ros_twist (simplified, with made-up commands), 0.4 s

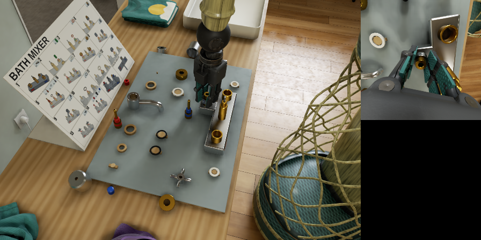R 569 -161 80, 0 0 -100, -55 84 0, 27. Camera 845 462 797, -18 -60 -78, -96 29 0

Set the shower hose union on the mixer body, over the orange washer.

twist: {linear: {x: 0.000, y: 0.000, z: 0.000}, angular: {x: 0.00, y: 0.00, z: -0.01}}
gripper: {position: 0.038}
